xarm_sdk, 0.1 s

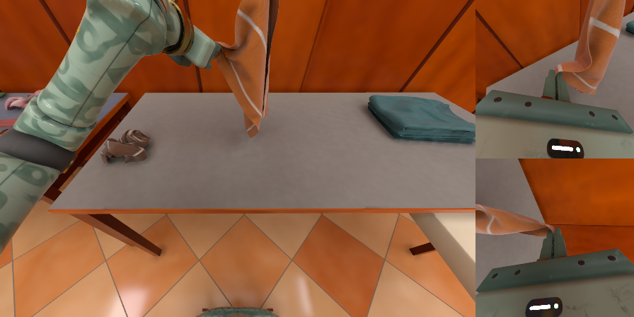R 699 -83 1262, 85 -9 -52, 52 -7 85, 2. L 661 62 1109, 86 -32 -40, -48 -77 -42, 2. Base. Head 0 48. Camera 217 0 1215, 67 0 -74, 0 -100 0
right.set_servo_cartesian([698.7, -82.7, 1261.7, 121.6, -0.4, 83.4])
right.set_gripper_position(14)
left.set_servo_cartesian([661.5, 62.4, 1109.3, -133.4, -54.8, -72.7])
left.set_gripper_position(14)
base.move(0.0, 0.0, 0.0)
head.move(0.0, 47.9)

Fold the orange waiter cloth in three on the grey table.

right.set_servo_cartesian([699.7, -89.7, 1258.0, 122.0, -0.5, 83.9])
right.set_gripper_position(3)
left.set_servo_cartesian([663.4, 75.1, 1127.0, -130.5, -48.0, -76.5])
left.set_gripper_position(0)
